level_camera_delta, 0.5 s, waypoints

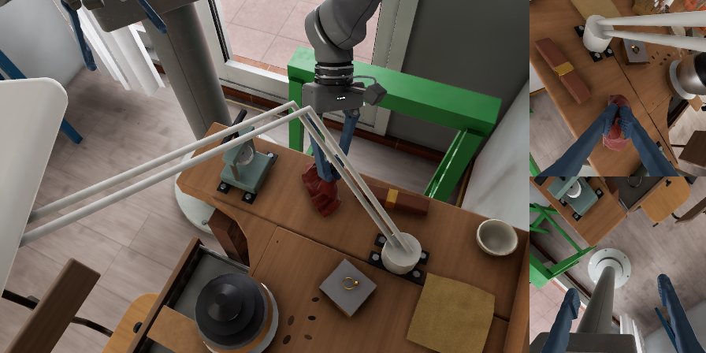R -305 490 552, 0 100 0, -84 0 -54, 124. L 44 660 363, -6 77 -63, -88 -35 -33, 2. Camera 731, -10 87 48, 99 11 0

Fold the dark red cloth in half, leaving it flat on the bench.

R500500500 L524521513498497507498
